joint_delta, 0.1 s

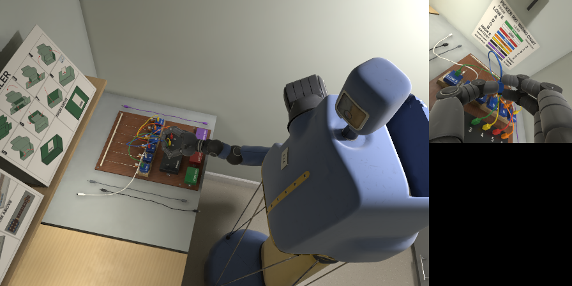R joints -33 6 6 129 16 -23 54, 549 -418 196, 91 -32 -27, -7 -76 64, 4, tips 0 -14 158, 15 11 161, -15 14 161. Torso joints 934. Base. Camera 511 478 1557, -13 -54 -83, -99 5 12

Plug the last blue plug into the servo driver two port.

R558510489501532414333496t500507496i500496498m500491496 B500500500
